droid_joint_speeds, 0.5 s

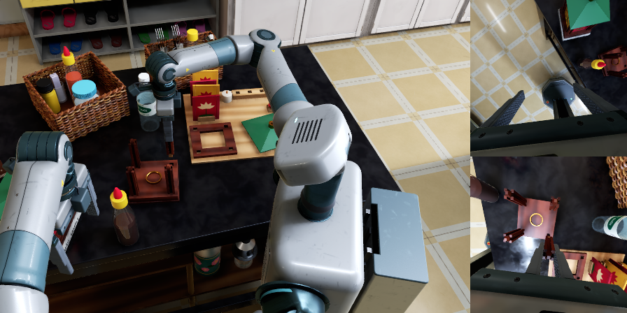R joints 86 73 -77 120 -87 99 32, 481 -420 175, 0 -1 -100, 26 -97 1, 23. L joints 120 28 -90 104 -61 97 -102, 514 95 378, 0 0 -100, 0 -100 0, 128. Torso joints 778. Base. Camera 152 528 1188, 8 -66 -75, -99 -17 4

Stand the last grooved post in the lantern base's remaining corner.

[-0.09, 0.01, -0.03, 0.01, -0.08, -0.09, -0.01, 1.00, 0.00, 0.00, 0.00, 0.00, 0.00, 0.00, 0.00, 0.00, 0.000, 0.000, 0.000, 0.000]
